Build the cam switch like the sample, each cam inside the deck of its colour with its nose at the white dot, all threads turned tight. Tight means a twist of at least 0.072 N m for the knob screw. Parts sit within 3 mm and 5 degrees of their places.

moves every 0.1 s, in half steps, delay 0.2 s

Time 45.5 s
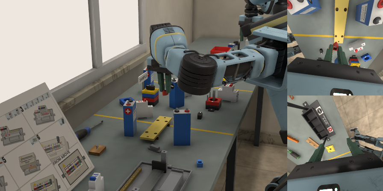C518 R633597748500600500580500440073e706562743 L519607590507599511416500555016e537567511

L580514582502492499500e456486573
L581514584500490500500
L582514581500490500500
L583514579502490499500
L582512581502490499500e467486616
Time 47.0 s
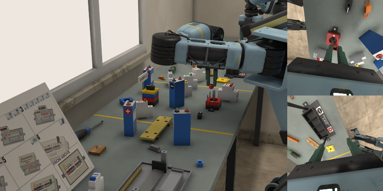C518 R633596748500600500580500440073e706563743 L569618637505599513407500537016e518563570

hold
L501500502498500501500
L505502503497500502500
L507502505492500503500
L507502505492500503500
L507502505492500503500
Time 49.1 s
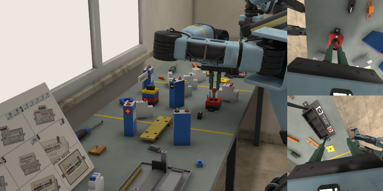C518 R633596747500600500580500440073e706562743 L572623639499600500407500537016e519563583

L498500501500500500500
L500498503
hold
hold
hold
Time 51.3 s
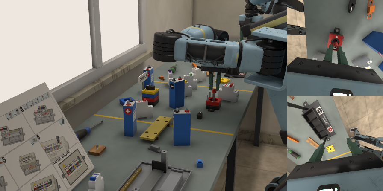C518 R633596748500600500580500440073e706563743 L572623639500600501407499537016e519564583

L501504502
hold
L502504499499500498500
L502504499499496498500
L502504499498494501500
hold
L499504498
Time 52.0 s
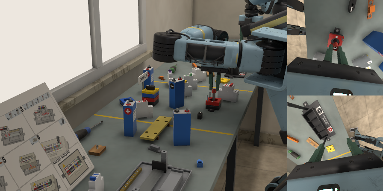C518 R633596748500600500580500440073e706563743 L572624639500600501407500537016e519564582

L499504498499500498500
L499504498500500497500
L500504500502502499500
hold
L501502502500502500500
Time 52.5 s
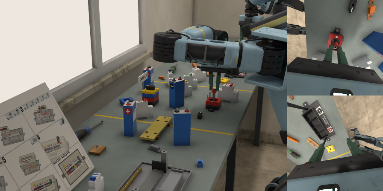C518 R633596748500600500580500440073e706563743 L572624639500600501407500536016e519564582

L501504502
hold
L500506500500500500500
L500506500500498500500
L500504500
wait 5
L500504503
L501504502
L503504500
L502504499
hold
L500504497
L499502498
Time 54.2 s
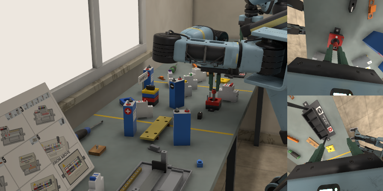C518 R633596748500600500580500440073e706563743 L572624639500600502407500537016e519565582

L499504498
L497504500
L497504500500500500500
L496504501
L497504502
L498504501
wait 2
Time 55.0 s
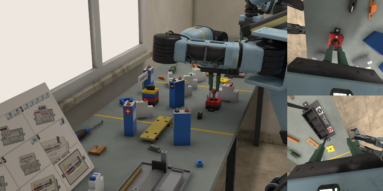C518 R633596748500600500580500440073e706563743 L572624639501600502407500537016e519565581

L500504500500502500500
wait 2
L501504502502502499500
L500502503
L501502504
L502504503500500500500
L501504502500498500500
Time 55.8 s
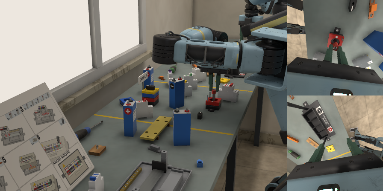C518 R633596748500600500580500440073e706563743 L572624639501600503407500538016e519565581

hold
L501504502500498500500
hold
L500504500
L500504500500502500500
L500504500500504500500
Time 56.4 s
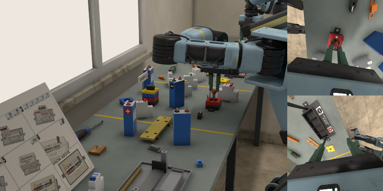C518 R633596748500600500580500440073e706563743 L572624639501600503407500537016e519565581

L500502500500506500500
hold
L502504503
L505504503
hold
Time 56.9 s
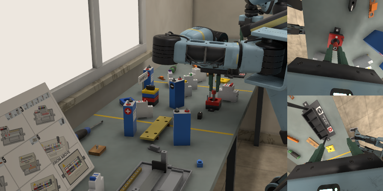C518 R633596748500600500580500440073e706563743 L572625639501600504408499539016e519566580

L505502503
L508502504
hold
L508504501500500497500
L504504499500498497500
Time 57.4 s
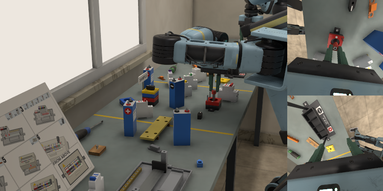C518 R632596747500600500580500440073e706563743 L572625639500600503408499539016e519566581

L502502499499496498500
L500500497
L498502497
L498504497
L498504497
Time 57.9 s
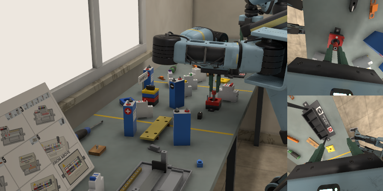C518 R633596748500600500580500440073e706563743 L572625639501600504407500537016e519566581

L499504498500500500500
L499506498
L500506500502500499500
L500504500502500499500
L500504500502500499500
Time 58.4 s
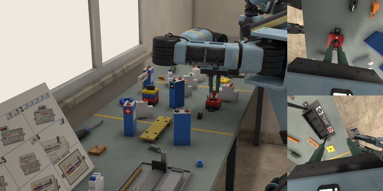C518 R633596748500600500580500440073e706563743 L572626639502600504407500537016e518567580

L500504500502500499500
L501504502
L501504502502500499500
L500504500
L500504503
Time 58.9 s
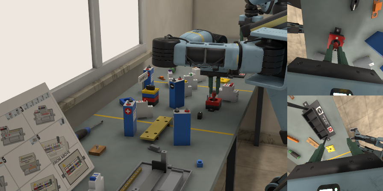C518 R633596748500600500580500440073e706563743 L572627639503600506407500537016e518568579

L501506502
L501506502503502500500
hold
L500504503
L500504500
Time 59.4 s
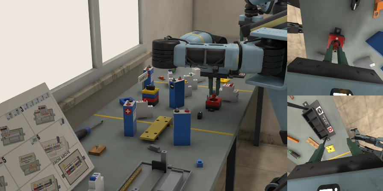C518 R633596748500600500580500440073e706563743 L572628639503600506407500537016e518569579

hold
L500502500
L501504502
L501504502
L501504502502500499500
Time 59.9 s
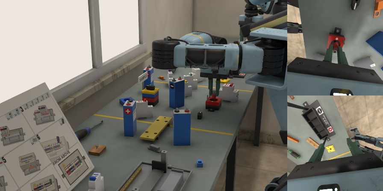C518 R633596748500600500580500440073e706563743 L572629639503600507407500538016e518569578

L500504503
L498504501
L500504500
L501504502
L501504502
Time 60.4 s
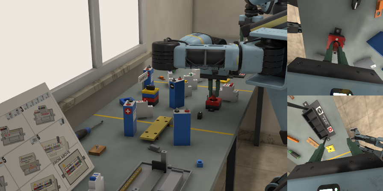C518 R633596748500600500580500440073e706563743 L572630639504600508407500538016e518570578

L501504502502500499500
hold
L501504502
L500504500
hold
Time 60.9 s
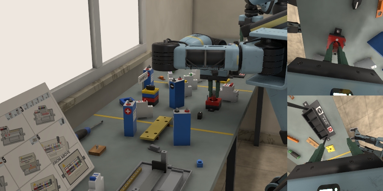C518 R633596748500600500580500440073e706563743 L572631639504600508407501538016e518571578

L500504500
L501504502
L501504502
L501504502502500499500
L500504500
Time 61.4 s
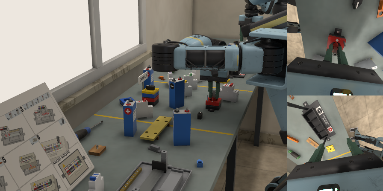C518 R633596748500600500580500440073e706563743 L572632639504600508407501538016e518572577

L500504500
L501504502
L501504502
L500504500
hold
